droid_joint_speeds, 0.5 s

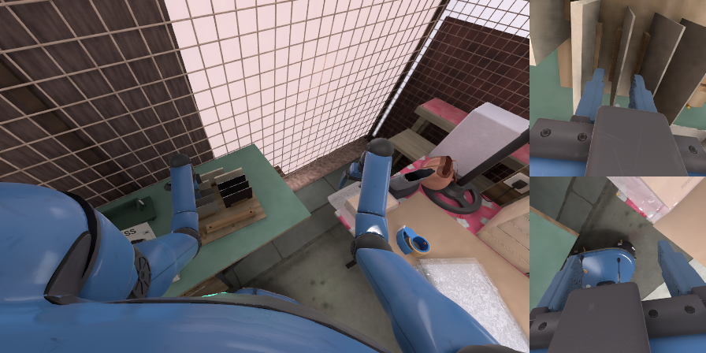R joints 2 33 79 0 -112 -2, 617 -234 226, 0 0 -100, 0 -100 0, 94. L joints 29 19 79 0 -98 -80, 494 451 106, 0 0 -100, -77 -64 -1, 34. Torso joints 747. Base. Camera 101 18 903, 57 14 -81, 24 -97 0

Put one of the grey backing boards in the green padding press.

[0.00, 0.00, 0.00, 0.00, 0.00, 0.00, 0.00, 0.00, 0.00, 0.00, 0.00, 0.00, 0.00, 1.00, 0.000, 0.000, 0.000, 0.000]
